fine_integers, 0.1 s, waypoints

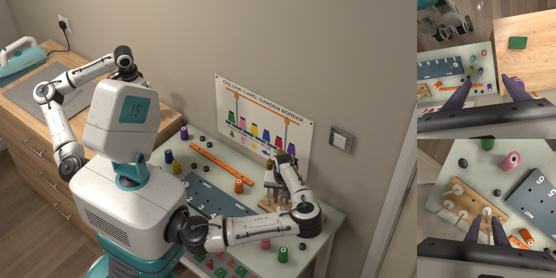R 501 -288 88, 16 7 -99, -38 93 0, 30. L 442 310 326, 9 -1 -100, 14 99 0, 90. Base. Camera -547 -761 1554, 57 43 -70, 56 -83 -6
50099,-28790,8782,-5719,29196,544,2988,44222,30959,32563,2122,30484,-89,9000,0,0,0

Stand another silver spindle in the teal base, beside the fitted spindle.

50084,-28792,8870,-5829,29182,557,2988,44295,30957,32590,2121,30484,-90,9000,-39,5,0
